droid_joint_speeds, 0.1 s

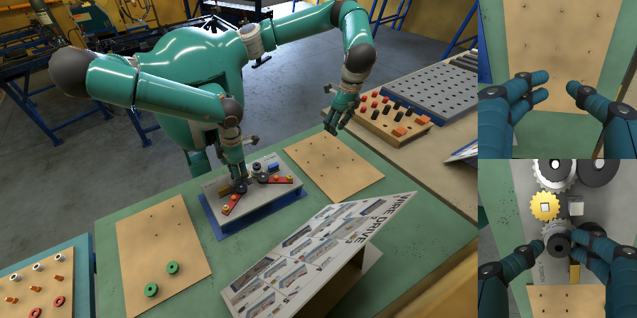R joints 121 41 -108 104 115 -62 75, 400 -43 107, -2 -1 -100, 100 0 -2, 30, tips 0 -24 146, 12 24 147, -12 23 146. L joints 97 84 -85 106 -76 83 134, 435 332 152, 0 1 -100, -5 100 1, 19, tips 0 19 145, 12 -18 147, -12 -18 147. Torso joints 485. Base. Camera 809 -193 650, -62 26 -74, 46 89 -7

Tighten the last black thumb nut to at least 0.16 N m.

[-0.26, -0.01, 0.23, -0.01, -0.28, -0.17, -2.06, 0.76, 0.000, 0.000, 0.000, 0.000, 0.000, 0.000, 0.000, 0.000, 0.000, -0.06, -0.06, -0.03, -0.05, -0.01, -0.03, -0.02, 0.85, 0.000, 0.000, 0.000, 0.000, 0.000, 0.000, 0.000, 0.000, 0.000, 0.012, 0.000, 0.000, 0.00]
